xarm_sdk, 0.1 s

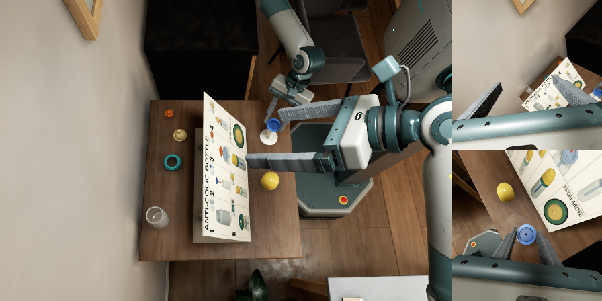R 406 69 127, 21 30 -93, 82 -57 0, 48. L 512 310 576, 75 -20 -63, -51 -79 -35, 128. Base. Camera 612 521 1068, -4 -35 -94, -100 1 4
right.set_servo_cartesian([406.4, 69.0, 126.5, 180.0, -21.8, 55.2])
right.set_gripper_position(320)
left.set_servo_cartesian([511.5, 309.7, 575.6, -151.4, -43.8, -53.3])
left.set_gripper_position(850)
base.move(0.0, 0.0, 0.0)

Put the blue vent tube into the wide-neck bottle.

right.set_servo_cartesian([406.3, 68.4, 151.6, 180.0, -21.9, 55.2])
right.set_gripper_position(306)
left.set_servo_cartesian([511.5, 309.8, 575.6, -151.3, -43.8, -53.4])
